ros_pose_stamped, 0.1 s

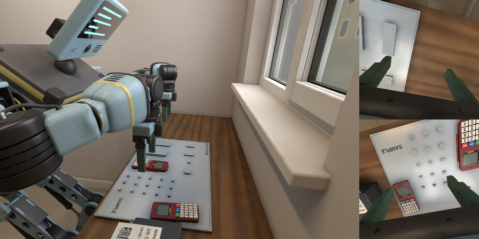R 476 -159 143, 0 0 -100, 2 100 0, 100. L 463 270 131, 0 0 -100, 2 100 0, 100. Base. Camera 613 -682 460, -8 94 -34, 99 10 4
right_pose: {position: {x: 0.4763, y: -0.1589, z: 0.1429}, orientation: {x: 0.009, y: 1.000, z: -0.002, w: 0.001}}
right_gripper: {position: 0.1001}
left_pose: {position: {x: 0.4635, y: 0.2703, z: 0.1314}, orientation: {x: -0.010, y: -1.000, z: 0.001, w: 0.001}}
left_gripper: {position: 0.1000}
base: {forward: 0.0000, left: 0.0000, turn_left: 0.000}

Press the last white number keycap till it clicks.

finished: true
